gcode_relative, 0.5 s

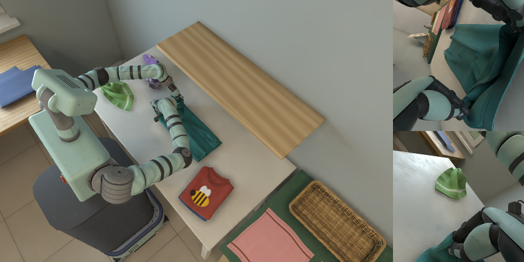R 463 130 64, 8 9 -99, -1 100 9, 0, tips 10 32 104, 18 39 104, 3 39 106. L 607 126 64, 36 0 -93, -1 100 0, 0, tips 11 -44 103, 18 -38 103, 2 -43 106. Base. Camera 67 -651 1276, 34 39 -86, 76 -65 0

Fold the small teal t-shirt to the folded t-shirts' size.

T1 G91 G1 X-0.6 Y-45.6 Z44.8 A3.9 B-4.5 C0.4 S0.0
T2 G91 G1 X1.3 Y-44.4 Z44.1 A0.3 B-9.5 C0.1 S0.0
